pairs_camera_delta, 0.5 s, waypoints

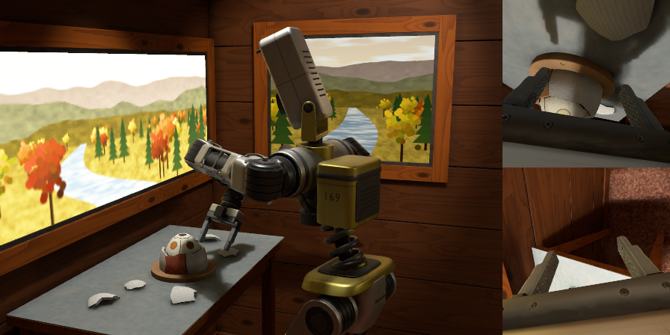R 35 108 2166, -44 75 49, 86 51 0, 83. L -120 243 1807, -38 88 -28, 81 17 -56, 98. Base. Camera 631, -1 -98 -18

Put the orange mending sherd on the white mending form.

L: position x=+18 y=-6 z=+27 rotation rx=+31.7 ry=-14.2 rz=-2.2 | base forward=+0 left=+0 turn_left=+0.0
